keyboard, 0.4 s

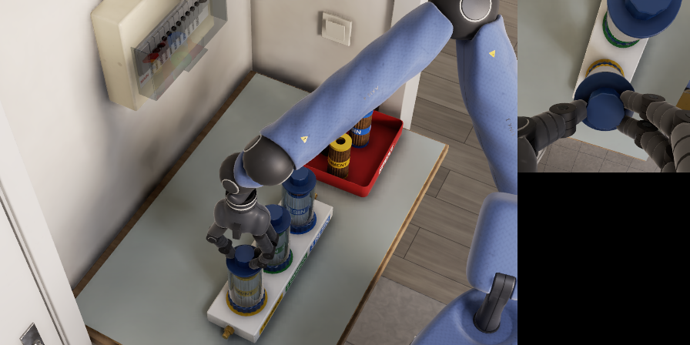R -51 1388 922, -1 100 0, 97 1 -23, 32, tips 0 -28 176, 15 27 178, -15 25 178. Camera 2472, -1 77 63, 100 1 0

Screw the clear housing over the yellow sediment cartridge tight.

> w3 e42 x14
